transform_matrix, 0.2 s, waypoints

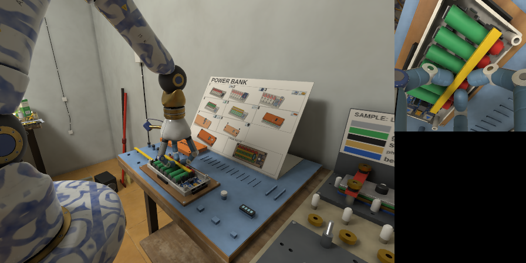R 410 128 896, 1 -1 -100, 97 23 1, 19, tips 0 -18 132, 15 10 132, -14 9 132. Base. Camera 197 -349 1184, 48 81 -33, 86 -51 -1
matrix: -0.225 0.974 0.008 0.410 0.974 0.225 -0.007 0.128 -0.008 0.006 -1.000 0.896; gripper: 0.019; thumb: 0.000 -0.018 0.132; index: 0.015 0.010 0.132; middle: -0.014 0.009 0.132
base: 0.000 0.000 0.000

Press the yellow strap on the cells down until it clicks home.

matrix: -0.225 0.974 0.008 0.410 0.974 0.225 -0.007 0.128 -0.008 0.006 -1.000 0.897; gripper: 0.020; index: 0.015 0.009 0.132; middle: -0.016 0.009 0.133
